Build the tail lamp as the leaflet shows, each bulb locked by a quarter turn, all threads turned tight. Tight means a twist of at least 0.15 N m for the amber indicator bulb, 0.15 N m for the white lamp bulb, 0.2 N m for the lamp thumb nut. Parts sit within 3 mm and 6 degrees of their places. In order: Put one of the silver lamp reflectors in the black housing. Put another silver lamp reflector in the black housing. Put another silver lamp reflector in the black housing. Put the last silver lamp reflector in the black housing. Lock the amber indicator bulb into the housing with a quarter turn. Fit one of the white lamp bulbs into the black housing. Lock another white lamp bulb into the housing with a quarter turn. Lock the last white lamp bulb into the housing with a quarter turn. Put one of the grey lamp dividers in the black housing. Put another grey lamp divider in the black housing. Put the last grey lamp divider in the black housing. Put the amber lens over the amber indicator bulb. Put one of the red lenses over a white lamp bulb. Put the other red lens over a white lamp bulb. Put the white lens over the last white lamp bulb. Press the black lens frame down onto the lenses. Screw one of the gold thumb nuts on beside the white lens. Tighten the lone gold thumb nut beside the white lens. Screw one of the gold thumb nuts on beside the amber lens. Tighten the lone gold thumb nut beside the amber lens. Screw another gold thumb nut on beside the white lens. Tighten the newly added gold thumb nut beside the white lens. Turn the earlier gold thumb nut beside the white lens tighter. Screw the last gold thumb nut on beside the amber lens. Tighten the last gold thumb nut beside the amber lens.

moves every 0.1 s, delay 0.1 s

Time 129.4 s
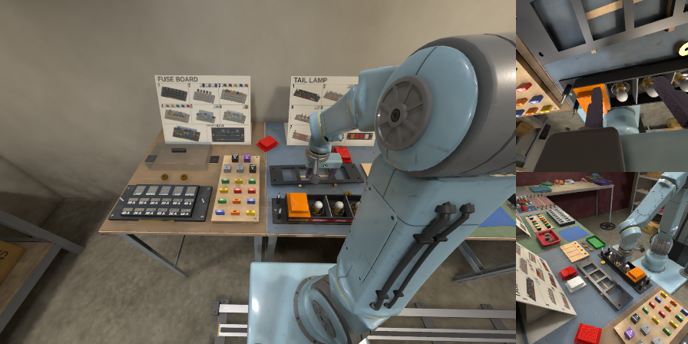C549 R549618350500600500600500498066e543518283

R536506539
R536506539
R537507538
R536507539
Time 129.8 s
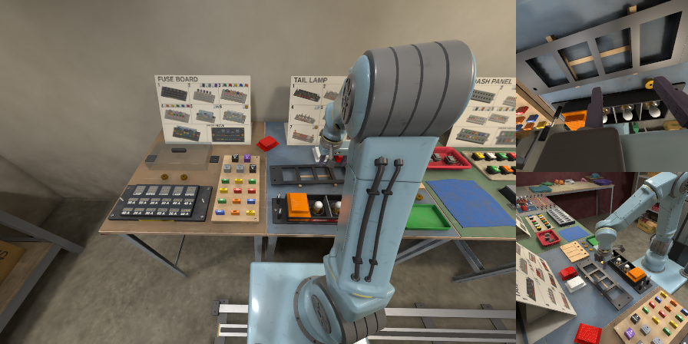C549 R565621367500600500600500498066e541524300

R535507539
R536506538
R536506538
R534506536
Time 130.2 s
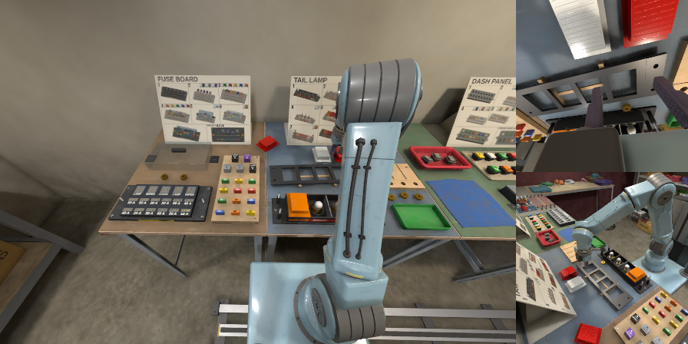C549 R581623384500600499600500498066e547533317

R527505529
R518503520
R509502510
hold
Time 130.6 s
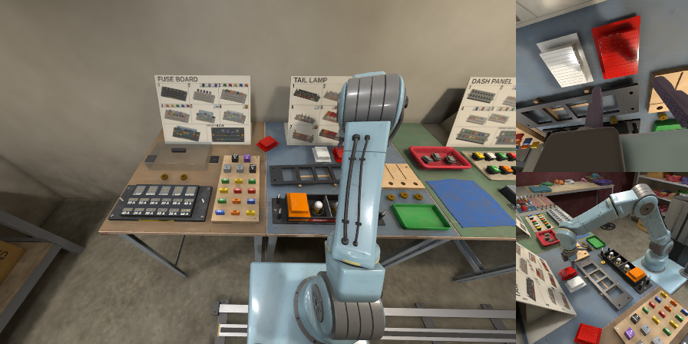C549 R591625395500600499600500498066e554542329

hold
hold
hold
hold
R500505504
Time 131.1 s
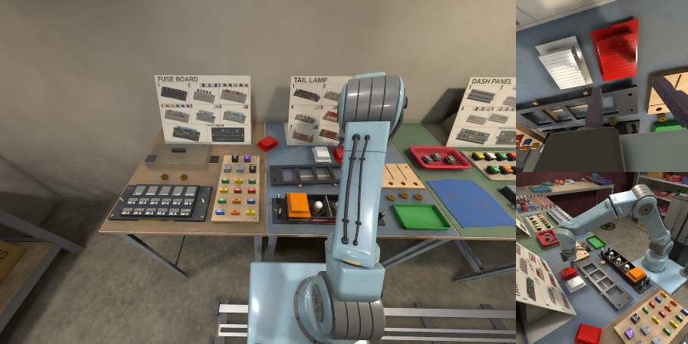C549 R591625395500600500600499498066e554543329

R500512508
R501518511500500501500
R501521510
R501520507
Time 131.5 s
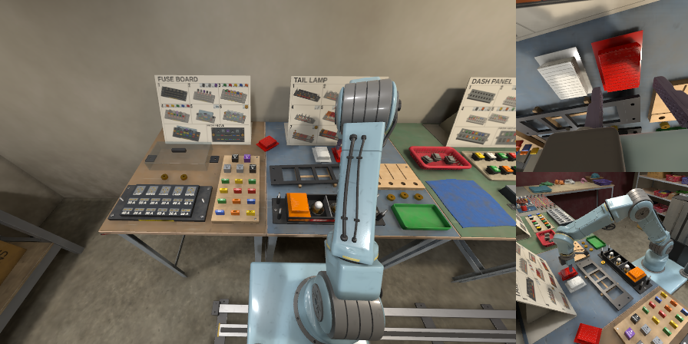C549 R592631398500600500600500498066e555546333

R500517503
R502513500
R503509500
R502504500
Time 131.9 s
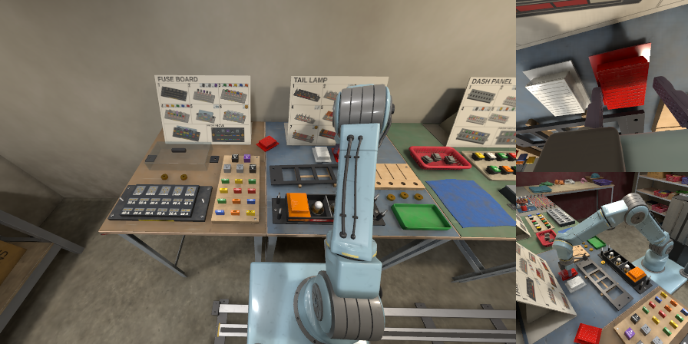C549 R592638399500600500600500498066e556550336

hold
hold
R500500500500499500477
hold
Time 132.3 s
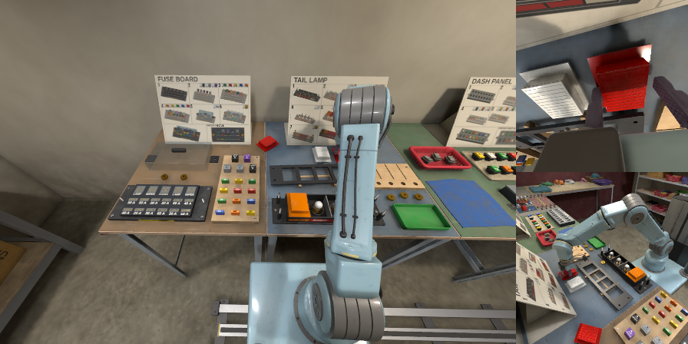C549 R592639400500600500600500498066e556550337

hold
hold
hold
hold
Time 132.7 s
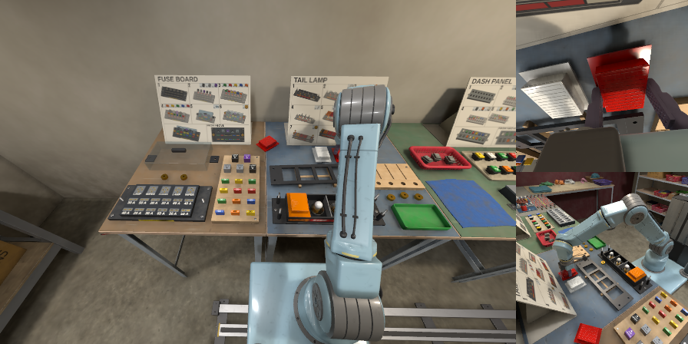C549 R593639400500600500600500499053e556550337

R500498500
R500490500
R500479500e495493494
R499464499
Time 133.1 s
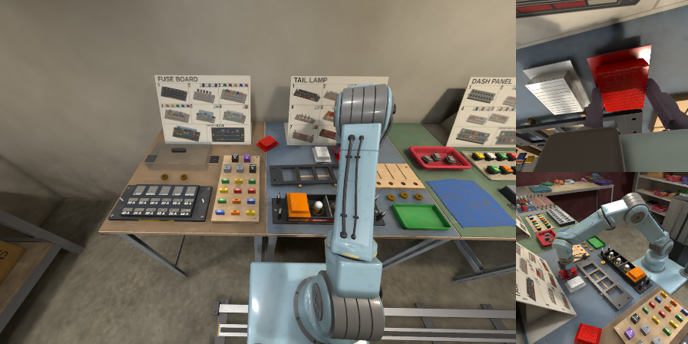C549 R593636399500600500600500499053e556550336

R497454496
R490458483
R481472469
R475485460
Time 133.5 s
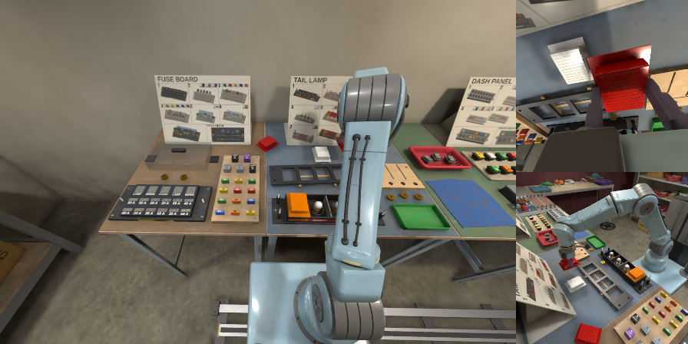C549 R589619394500600500600500499053e554542328

R472495456
R471500455
R471500454
R471500453
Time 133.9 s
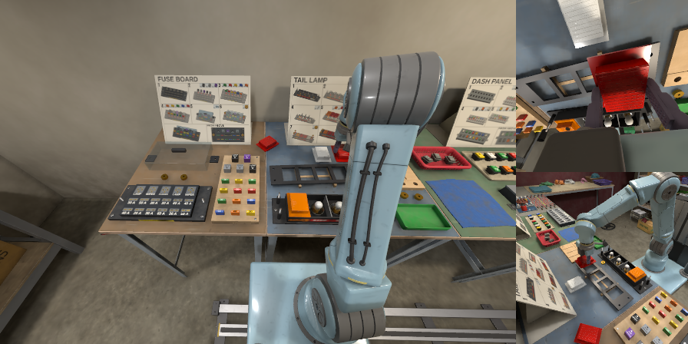C549 R577616376500600500600500499053e547529312

R471500454
R471500455
R471500455
R471500454499501499500
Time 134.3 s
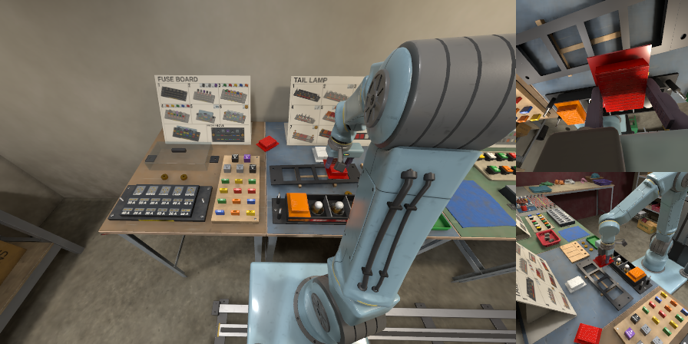C549 R564616356499600500600501499053e545521293

R472500454
R472500455
R473501457
R481507470
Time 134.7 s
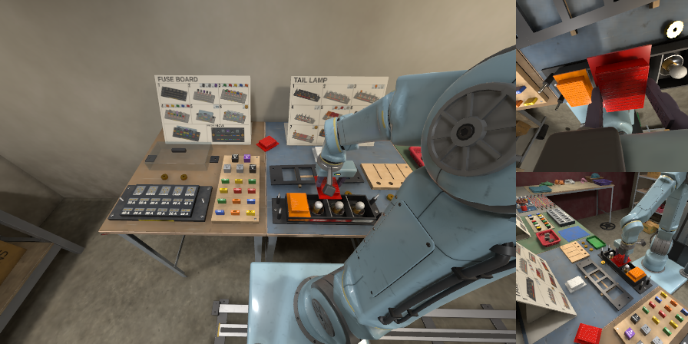C549 R552616336500600500600500498053e548516273

R489512483
R495509494
R498503498
hold
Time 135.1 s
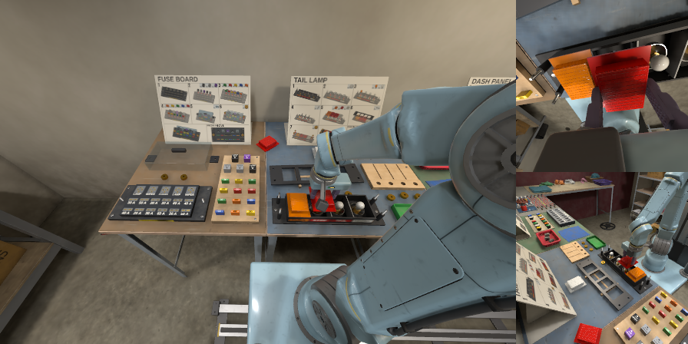C549 R547620329500600500600500498053e550516267

hold
R501506500
R502511500
R501514500500499500500
R501514500
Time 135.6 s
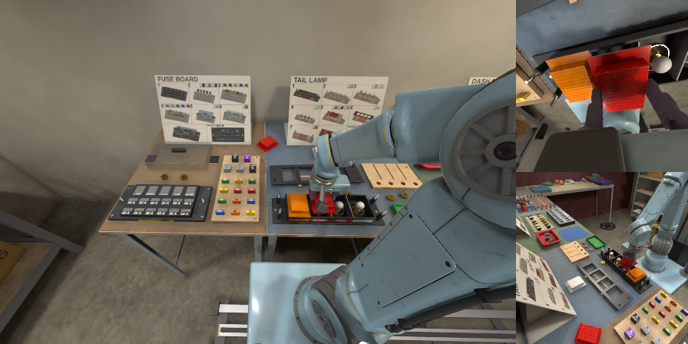C549 R548623329500600500600500498053e549516269

R501512500
R500510500
R500507500
R500505500
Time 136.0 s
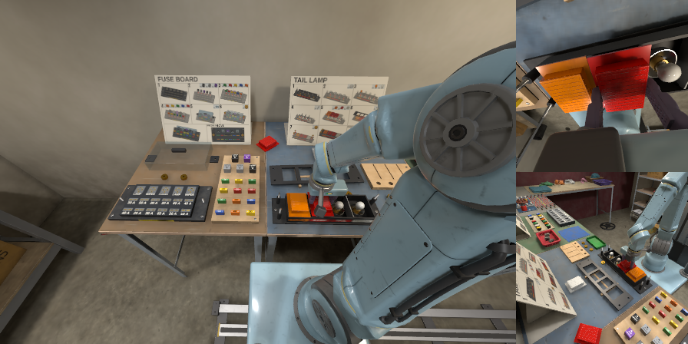C549 R548628329500600500600500499053e546516274

R499503500
hold
R499501500
R499502500
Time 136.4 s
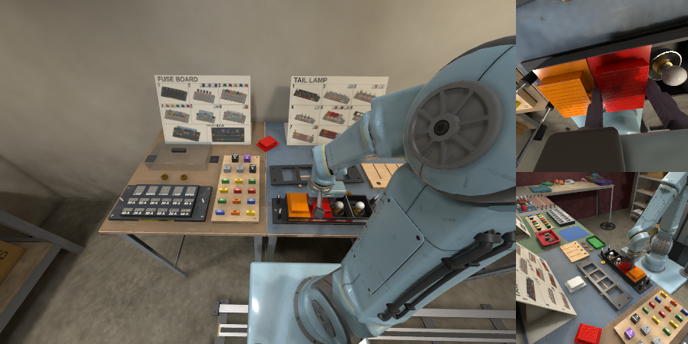C549 R548629329500600500600500499053e546517276

hold
hold
R499502500500500500510
hold
hold
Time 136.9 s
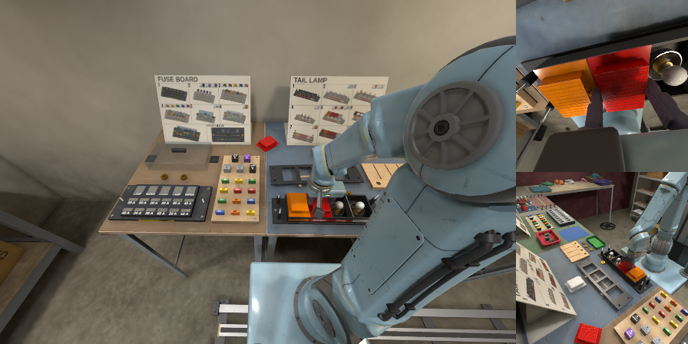C549 R547630329500600500600500499053e546517276

hold
R500494500
R499485500
R497474504500501500500
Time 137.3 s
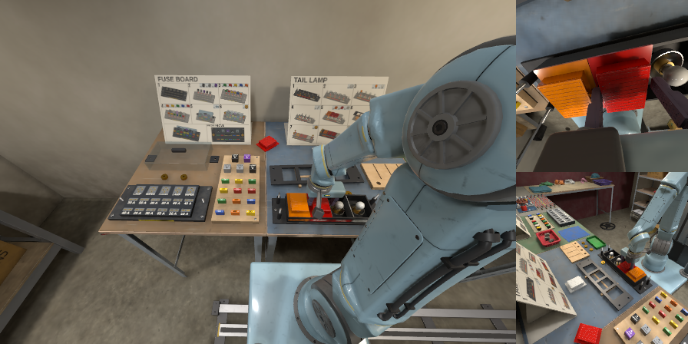C549 R547629329500600500600500499063e546517275

R494465511500503500500
R489470523500506500500
R484487537500510500500
R479502547499512500503
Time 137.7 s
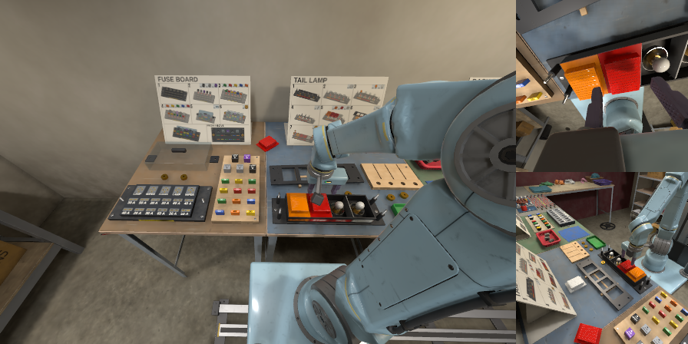C549 R545616335500600501600500494063e548516270

R478506548500512500500e472510545
R479506548500513501500e472513542
R479506548500513500500
R480506548500513500500
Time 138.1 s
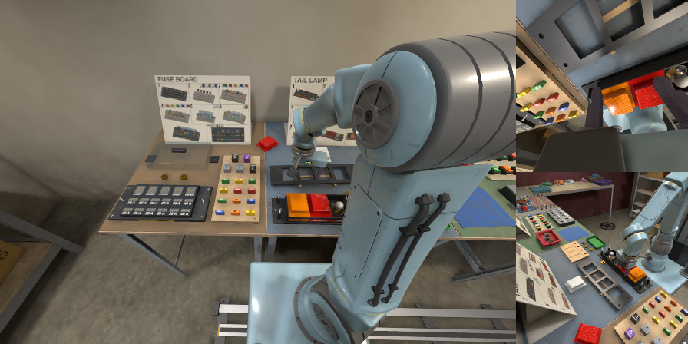C549 R536618355500600500597500475066e537520288

R478506548501513500500
R479506549501513500500
R479506548501513500500
R479506548500513500500
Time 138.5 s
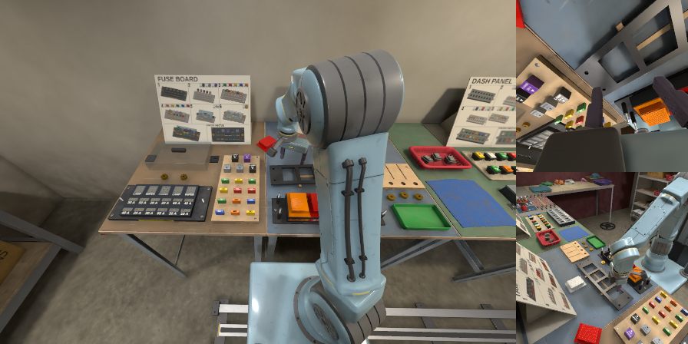C549 R526620376500600500590500457066e527528305

R479505547500513501500
R479506549501513501500
R479506548501513500500
R479506548500512500500
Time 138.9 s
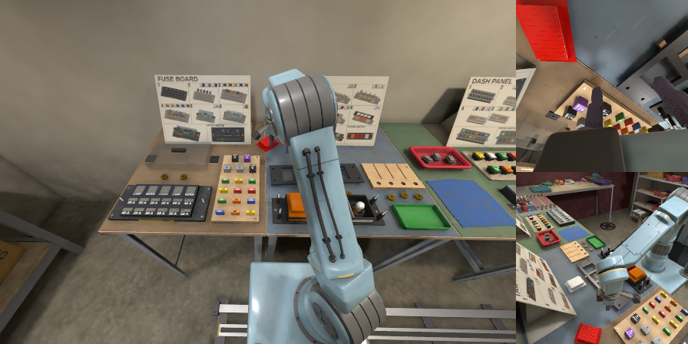C549 R517622397500600500580500440066e519541321

R480506546500512500500
R483505541501511500500
R487503530501508500500
R492502520501505501500
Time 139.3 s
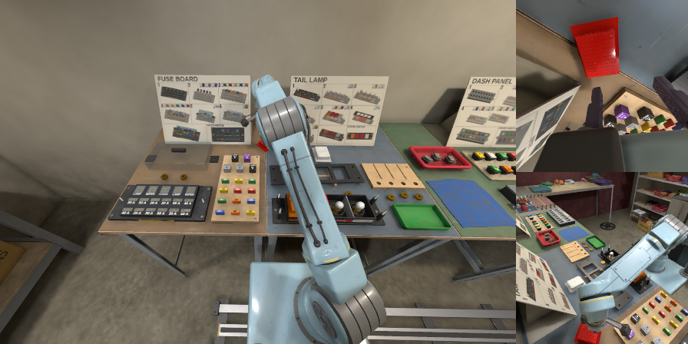C549 R509625416501600499568499426066e515559336

R497501509
hold
R500499500500500500500
hold
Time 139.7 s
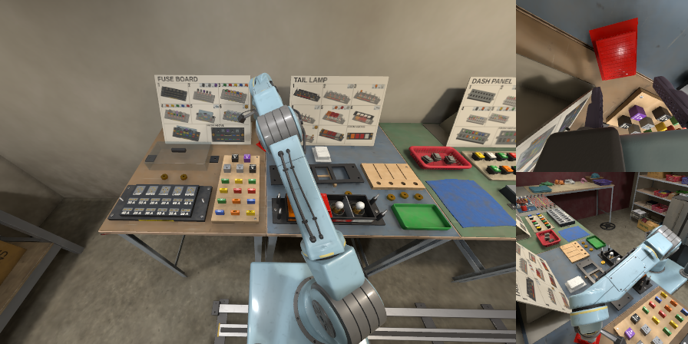C549 R506625422500600500564500423066e515565341

hold
R503506502
R506512506
R509519508
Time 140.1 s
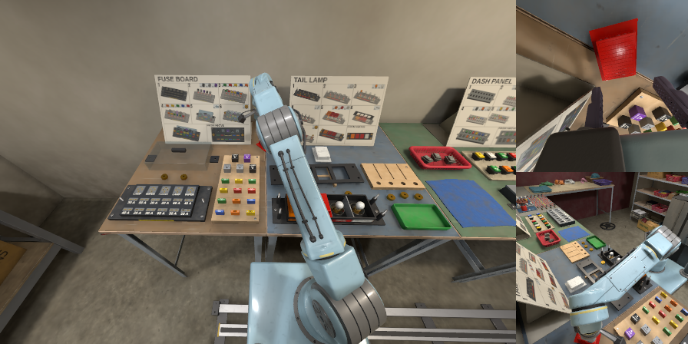C549 R507626422500600500564500423066e515565341

R509521508
R506520505
R502518502
R501512499
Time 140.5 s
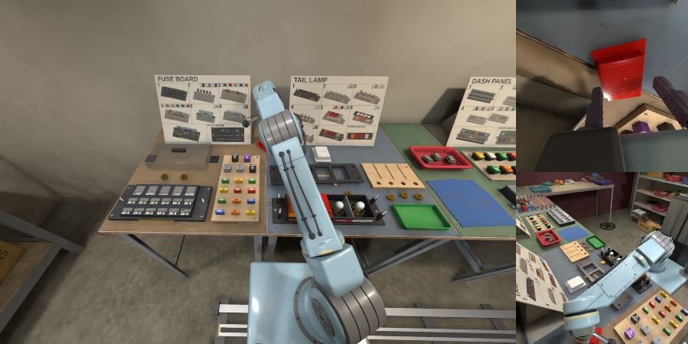C549 R510635425500600500564500423066e517570345

R502509498
hold
R500501499
hold
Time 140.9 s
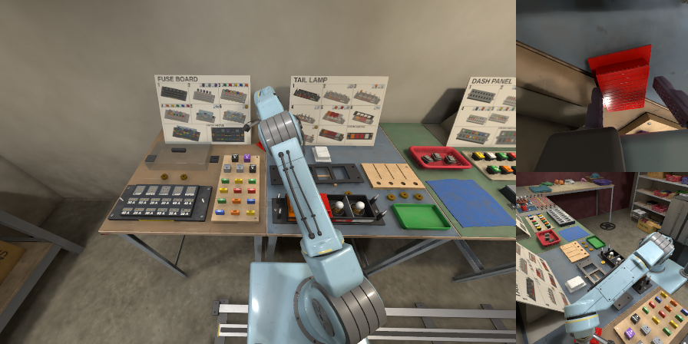C549 R511639425500600500564500423066e516571345

R500500500500500500477
hold
hold
hold
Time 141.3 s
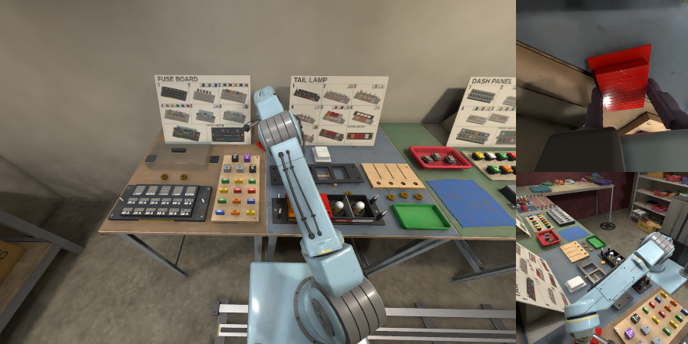C549 R511639425500600500564500423054e516571345

hold
hold
R500495500
R500486500
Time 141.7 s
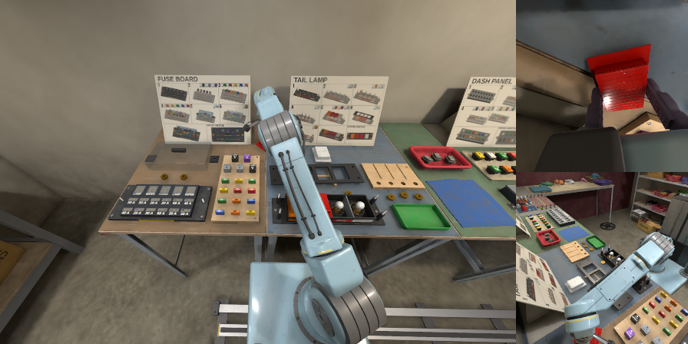C549 R511639425500600500564500423053e516571345

R500473500
R501459500
R504457494500499500500
R509463484500496500500
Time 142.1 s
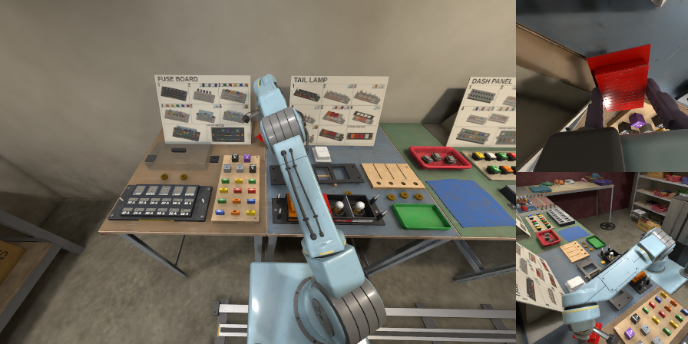C549 R511625424500600500564500423053e518568343

R515475473500493500500
R520489465500491500500
R523497459500489500500
R524500456500489499500
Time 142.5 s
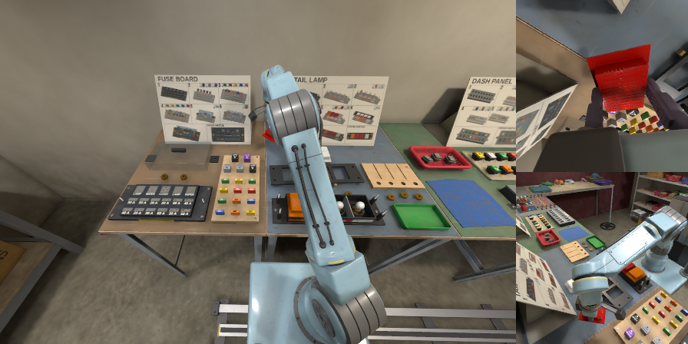C549 R518616412499600501573501431053e520552333

R525500456499489499500
R526500455499489500500
R526499456499489500500
R525499456500489499500
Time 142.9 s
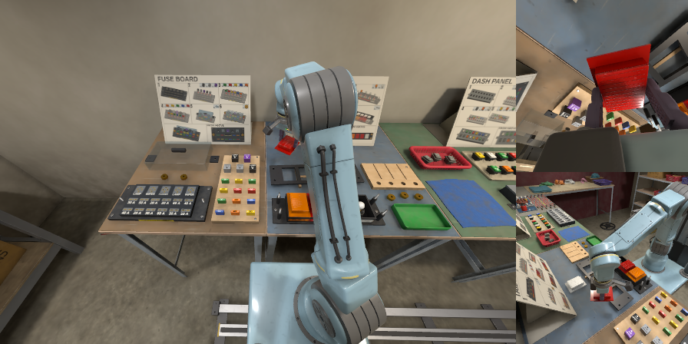C549 R529616392499600501583501444053e526536318

R525500455500488499500
R526499455500488500500
R526499455499489500500
R526500456499489500500
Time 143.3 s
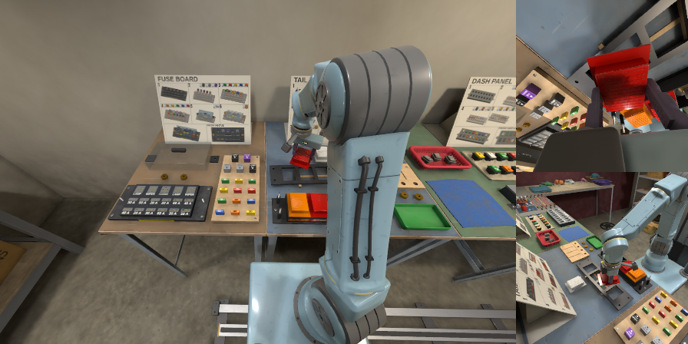C549 R540616373500600501592501460053e534526303

R526500456500489500500
R526499456500489500500
R525499455500488499500
R525500456499488499500
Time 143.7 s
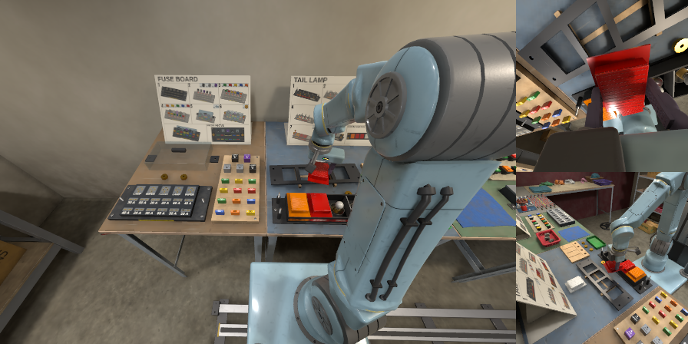C549 R551616353499600501597501477053e543519288

R526500456499489500500
R526500456500489500500
R521503462500490500500
R513509475499494500500
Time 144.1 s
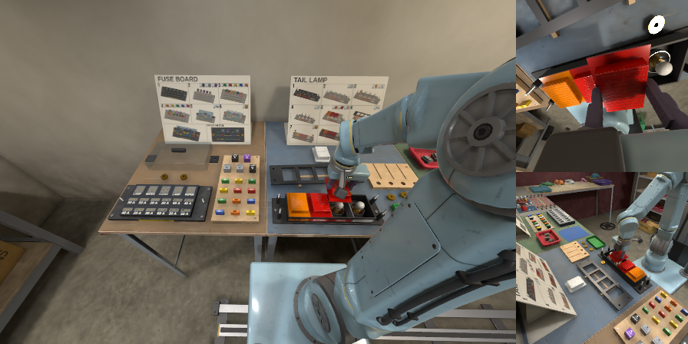C549 R562616334500600501600501494053e550516271

R507512489499497499500
R502507496
hold
hold
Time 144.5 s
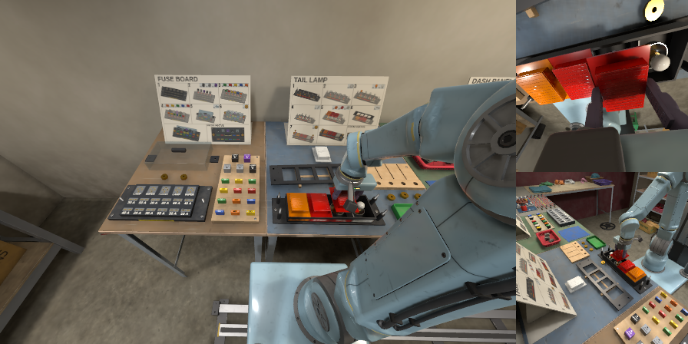C549 R565620329500600500600500498053e551516268

R500500501
hold
hold
R501504500
R502510500
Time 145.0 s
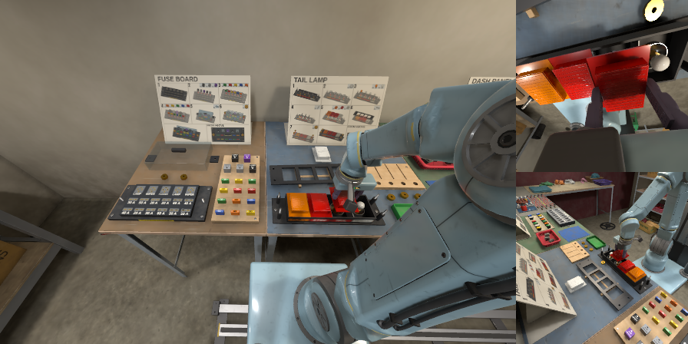C549 R565620329500600500600500498053e551516268

R501513500
R501514500
R501513500
R500510500
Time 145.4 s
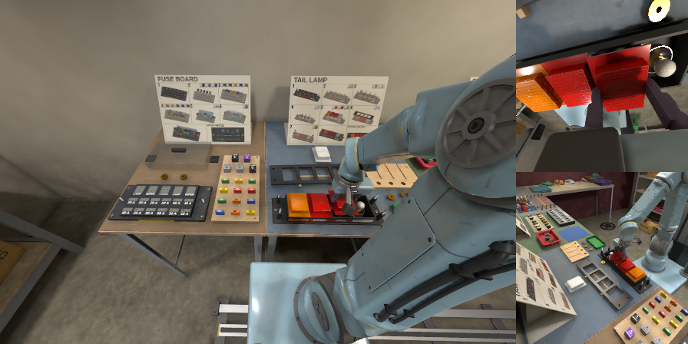C549 R565625329500600500600500498053e550516273

R500508500
R500506500
R499503500
R498501500
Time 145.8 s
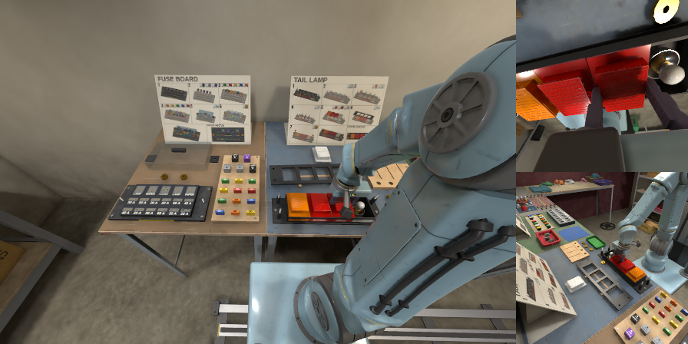C549 R566629329500600500600500498053e549517277

hold
R499502500
R500502500
hold
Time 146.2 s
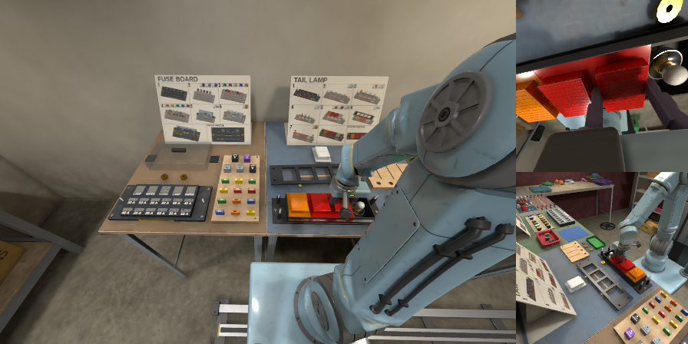C549 R565629329500600500600500498053e549517277

hold
R500501500500500500510
hold
hold
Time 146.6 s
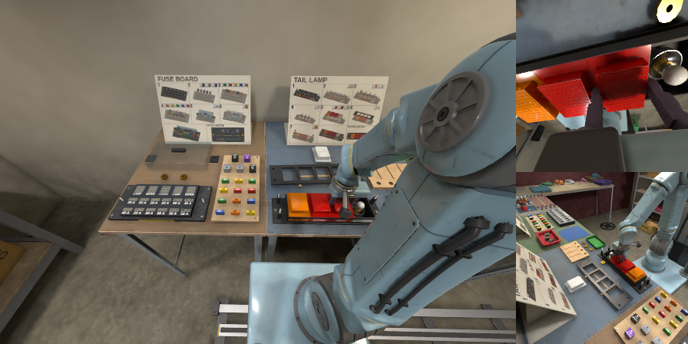C549 R565629329500600500600500498060e549517277

hold
R500496500
R499487500
R498477503
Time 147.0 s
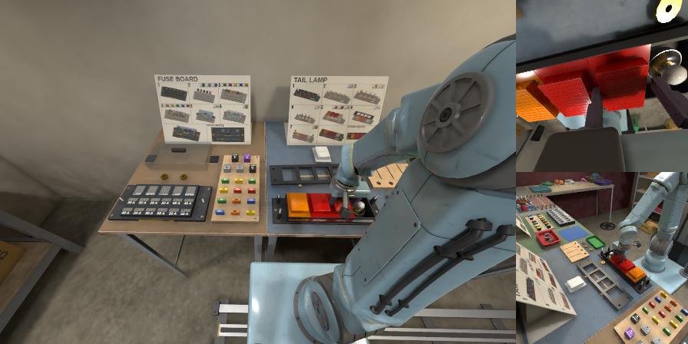C549 R565628329500600500600500498063e549517277

R499468511
R501470524
R502486538
R502503549500500501503
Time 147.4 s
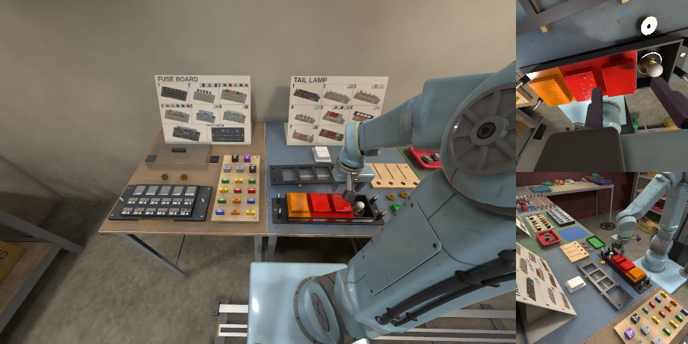C549 R565616336501600500600499498063e550516271

R503509554
R503509553e487514552
R503509553
R502509552
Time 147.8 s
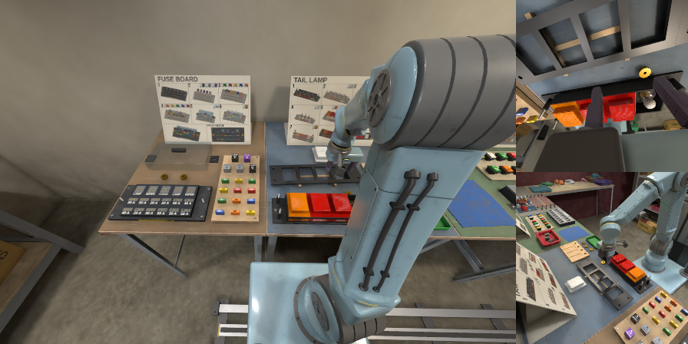C549 R566620359500600500600500498066e546521293

R503508552501500500500
R503509553
R503509553
R503508548
